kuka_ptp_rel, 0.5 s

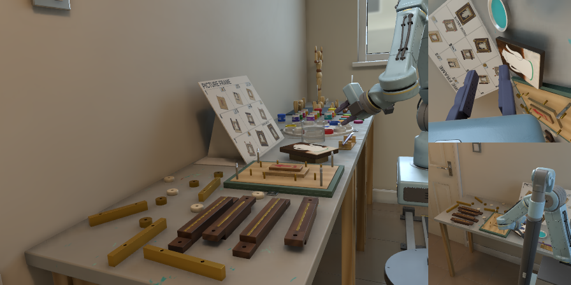R joints -60 20 14 122 -89 89 27, 330 303 123, 72 -41 -55, -47 30 -83, 31. Torso joints 337. Base. Camera 202 1417 304, 45 -87 -20, -89 -44 -7

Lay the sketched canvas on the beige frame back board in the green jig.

PTP_REL {A1 -3.01, A2 4.86, A3 0.98, A4 0.06, A5 -1.24, A6 1.56, A7 4.46}
